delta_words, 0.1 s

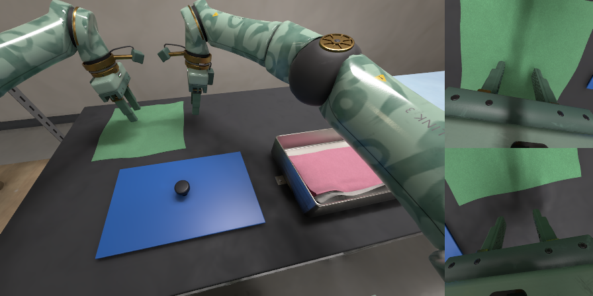R -86 287 446, -17 99 -3, -19 0 98, 48. L -265 286 410, 15 99 3, 19 0 -98, 48. Base. Camera 344, 0 74 68, 100 0 0

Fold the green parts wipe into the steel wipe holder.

R right 1 tipaway 0 L right 1 tipaway 0 B503540500
